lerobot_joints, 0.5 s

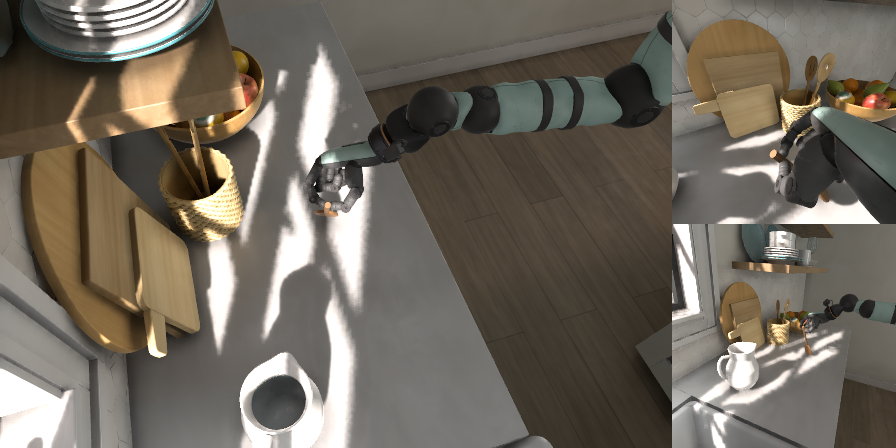R joints -82 8 90 -5 -48 53, 29 588 171, -45 40 -80, 67 74 0, 0, tips 14 35 108, 21 54 110, 5 45 62, -12 43 56, -28 40 51. Torso joints 552. Base. Camera -435 696 860, 52 -14 -84, -26 -97 0
{"j1.pos": -81.6, "j2.pos": 8.2, "j3.pos": 90.3, "j4.pos": -5.5, "j5.pos": -48.2, "j6.pos": 52.6, "grip.pos": 0, "thumb_x.pos": 14.0, "thumb_y.pos": 35.4, "thumb_z.pos": 108.0, "index_x.pos": 21.4, "index_y.pos": 53.7, "index_z.pos": 110.1, "middle_x.pos": 5.0, "middle_y.pos": 44.9, "middle_z.pos": 62.4, "ring_x.pos": -11.8, "ring_y.pos": 43.1, "ring_z.pos": 55.6, "little_x.pos": -27.8, "little_y.pos": 40.5, "little_z.pos": 50.7, "t1.pos": 552.4, "forward.pos": 0.0, "left.pos": 0.0, "turn_left.pos": 0.0}

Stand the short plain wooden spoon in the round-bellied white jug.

{"j1.pos": -90.0, "j2.pos": 9.5, "j3.pos": 93.9, "j4.pos": -1.7, "j5.pos": -48.2, "j6.pos": 70.2, "grip.pos": 0, "thumb_x.pos": 18.5, "thumb_y.pos": 46.0, "thumb_z.pos": 103.0, "index_x.pos": 20.4, "index_y.pos": 40.7, "index_z.pos": 100.6, "middle_x.pos": 5.0, "middle_y.pos": 44.7, "middle_z.pos": 62.6, "ring_x.pos": -11.7, "ring_y.pos": 42.9, "ring_z.pos": 55.5, "little_x.pos": -27.6, "little_y.pos": 40.6, "little_z.pos": 50.7, "t1.pos": 552.4, "forward.pos": 0.0, "left.pos": 0.0, "turn_left.pos": 0.0}
